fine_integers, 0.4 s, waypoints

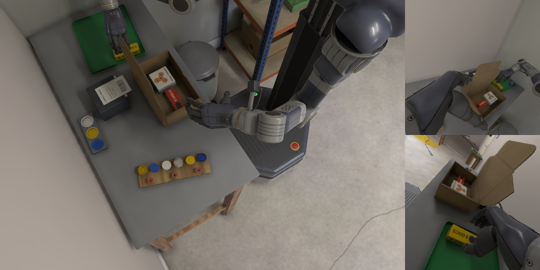R 480 -412 875, 2 10 -99, 28 95 11, 52, tips 15 13 125, 21 80 126, 4 81 125, -13 81 121, -28 83 109. L 399 59 1096, -21 -75 -62, -95 31 -4, 96, tips 15 12 123, 21 -106 124, 4 -106 125, -13 -107 122, -28 -104 102. Base. Camera 657 458 2026, -18 -31 -93, -85 53 -1
48009,-41228,87483,4453,30954,1669,5247,1489,1310,12454,2055,8050,12565,369,8065,12530,-1261,8149,12141,-2756,8324,10932,39853,5901,109584,13614,-19091,7086,9600,1504,1198,12309,2112,-10565,12424,396,-10618,12530,-1256,-10691,12154,-2814,-10436,10222,0,0,0

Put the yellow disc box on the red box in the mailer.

48821,-41397,87108,3090,31101,1632,5279,1502,1277,12456,2053,8070,12566,368,8075,12528,-1264,8108,12138,-2758,8310,10929,39852,5901,109583,13605,-19095,7097,9600,1501,1195,12310,2112,-10562,12425,396,-10616,12531,-1257,-10691,12154,-2815,-10435,10223,1,0,0
